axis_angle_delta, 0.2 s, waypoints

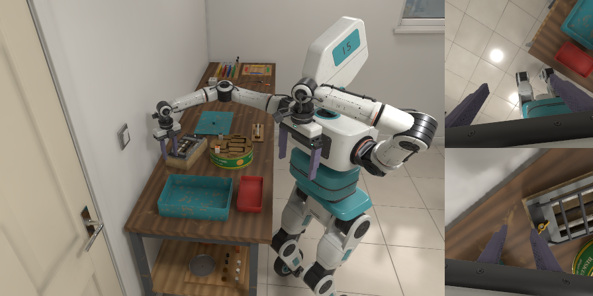R 517 -557 97, 0 -1 -100, -100 -10 0, 48. L 346 141 387, 0 0 -100, 0 -100 0, 128. Base. Camera 987 768 1025, -42 -72 -54, -85 52 -3

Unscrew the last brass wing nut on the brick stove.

right position: -2.1 0.5 0.0; rotation: 0.92 0.07 -0.39 0.3; gripper: 4.8
left position: 0.0 0.0 0.0
base: 0.0 0.0 0.0
